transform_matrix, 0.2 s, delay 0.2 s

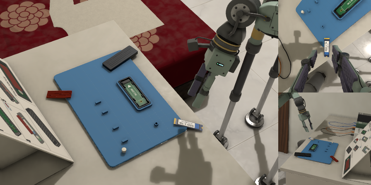R 582 24 863, 41 2 -91, -67 -67 -32, 39. Camera 1119 429 1628, -42 -50 -76, -79 61 3
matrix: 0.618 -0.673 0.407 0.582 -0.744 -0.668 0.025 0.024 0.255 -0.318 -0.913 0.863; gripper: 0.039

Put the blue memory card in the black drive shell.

matrix: 0.629 -0.687 0.363 0.584 -0.743 -0.669 0.022 0.027 0.228 -0.283 -0.932 0.855; gripper: 0.032
